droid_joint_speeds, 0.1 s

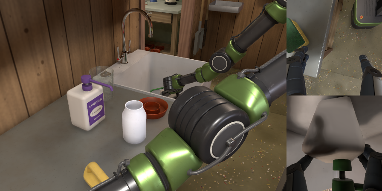R joints 22 27 31 -63 -72 -14, 533 -569 703, 31 -57 -76, 82 57 -9, 96, tips 0 -54 146, 12 58 147, -12 58 147. L joints 42 63 12 -16 -110 -56, 524 604 914, 6 -33 -94, -99 9 -9, 126, tips 0 75 145, 12 -74 147, -12 -74 147. Torso joints 655. Camera 366 801 1505, 21 -83 -51, -97 -25 1

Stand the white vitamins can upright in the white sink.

[0.00, 0.06, -0.11, -0.02, 0.02, 0.05, 0.31, 0.000, -0.100, -0.010, 0.000, 0.120, -0.010, 0.000, 0.120, -0.010, -0.01, 0.00, 0.00, 0.00, 0.00, 0.01, 0.00, 0.000, 0.000, 0.000, 0.000, 0.000, 0.000, 0.000, 0.000, 0.000, -0.001]
